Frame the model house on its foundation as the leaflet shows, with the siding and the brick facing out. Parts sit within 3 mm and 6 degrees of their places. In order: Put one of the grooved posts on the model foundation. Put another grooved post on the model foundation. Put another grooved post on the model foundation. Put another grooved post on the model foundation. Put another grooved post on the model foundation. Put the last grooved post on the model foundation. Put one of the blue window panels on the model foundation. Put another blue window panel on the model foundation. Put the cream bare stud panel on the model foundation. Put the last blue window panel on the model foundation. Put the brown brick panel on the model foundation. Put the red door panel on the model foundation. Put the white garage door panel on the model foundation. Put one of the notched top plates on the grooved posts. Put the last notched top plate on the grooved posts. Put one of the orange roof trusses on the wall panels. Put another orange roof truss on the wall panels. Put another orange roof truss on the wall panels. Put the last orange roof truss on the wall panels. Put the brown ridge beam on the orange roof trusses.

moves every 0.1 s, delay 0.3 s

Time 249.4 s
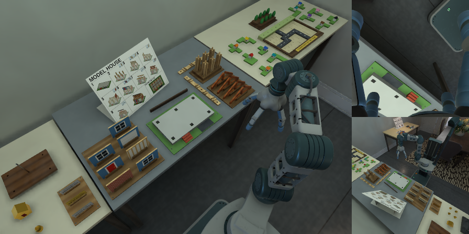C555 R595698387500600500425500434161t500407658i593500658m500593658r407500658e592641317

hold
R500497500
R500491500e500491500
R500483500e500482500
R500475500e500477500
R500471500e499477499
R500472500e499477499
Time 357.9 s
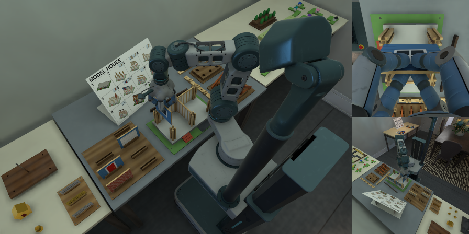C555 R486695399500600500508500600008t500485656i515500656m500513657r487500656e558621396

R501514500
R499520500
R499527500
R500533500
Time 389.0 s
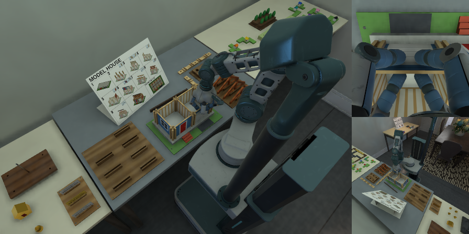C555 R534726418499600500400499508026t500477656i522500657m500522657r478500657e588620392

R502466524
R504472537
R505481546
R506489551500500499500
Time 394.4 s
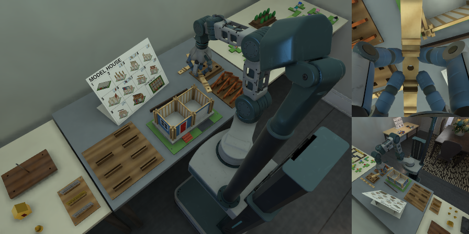C555 R530706464499600501409499543032t500475657i527500657m500526657r474500657e572622408

R473508472500531500500
R473512472500531501500
R473513473500530501500
R474513473499530500500
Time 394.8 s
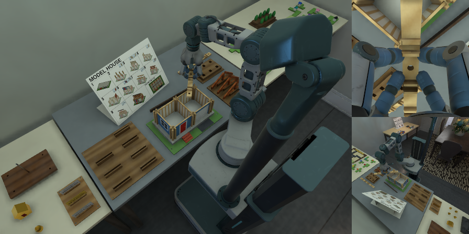C555 R518700451501600500440500580032t500475657i527500657m500526657r474500656e570620403

R474513473499530500500
R475514474500529501500
R482517480500521501500
R490517488500513501500
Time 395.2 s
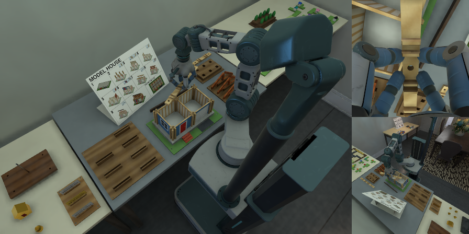C555 R507705439501600500481500598032t500475657i527500657m500526657r474500656e566620402

R496511496
R499504499500502500500t500519491m501471484r527500486
Rm501471484
Rm501471484
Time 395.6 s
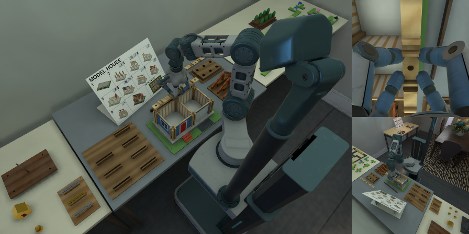C555 R501711432500600501507499600032t500475657i527500657m500526657r474500656e561620402

Rm501471484
R500501500500499501500m501471484
R500504500m501471484
R500507500500499501500m502471484
R500511500m502471484
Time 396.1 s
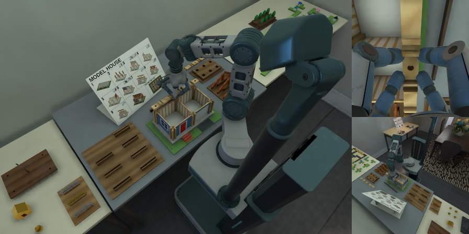C555 R500713432500600501509499600032t500475657i527500657m500526657r474500657e560620402

R500513500m502471484
R500513500m502471484
R500510500m502471484
Rm502471484r527499486
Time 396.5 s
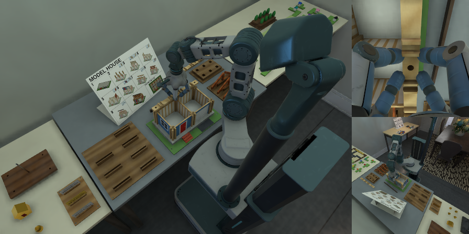C555 R500715432499600500507500600032t500475657i527500657m500526657r474500657e560620402

Rm502471484r527499486
Rm502471484r527499486
R500500500m502471484r527499486
Rt500514494i477499489m502478489r521499490
Rt500505498i492500497m501492497r507500497
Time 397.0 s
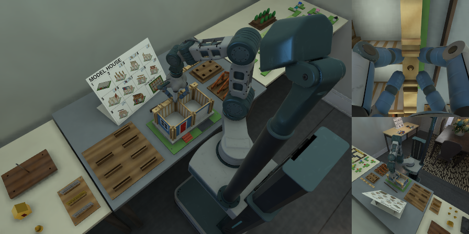C555 R500719432499600501507500600033t500475657i527500657m500527657r474500657e558621403

R500499500t500499500i501500500m500501500r499500500
Rt500497500i503500500m500503500r497500500
Rt500495500i505500500m500505500r495500500
Rt500491500i508500500m500508500r491500500
Rt500491500i508500500m500508500r491500500
Rt500495500i504500500m500504500r495500500
Rt500499500r499500500
R500494500t500501500i499500500
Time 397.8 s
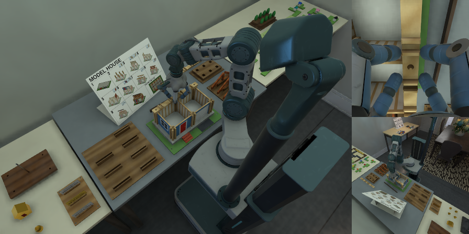C555 R500719432499600501507500600048t500467657i534500658m500533657r467500657e558621403

R500483500
R502475508e510501500
R505474522
R509484536
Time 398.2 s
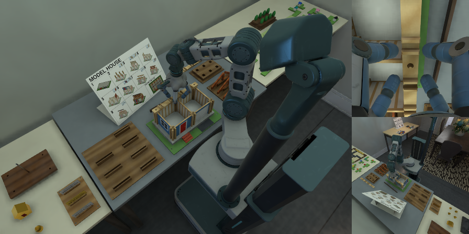C555 R500718432499600501507500600054t500464657i536500658m500536657r464500657e558620403

R510499545
R511511549
R512515551
R511516551
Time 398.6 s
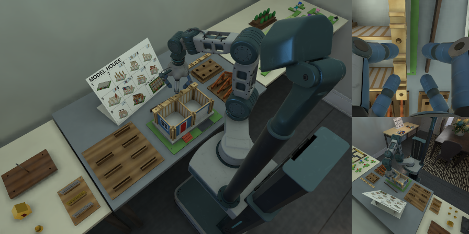C555 R503709442499600500507500600053t500464657i536500658m500536657r464500657e561621404

R511517550
R511519549
R511520549501499499500
R510521548
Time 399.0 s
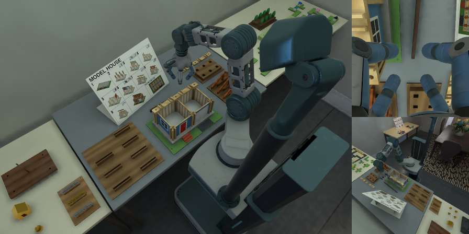C555 R507715464499600500507500600053t500464657i536500658m500536657r464500657e556624414

R510521548501500500500
R511521548
R511521549
R510521548
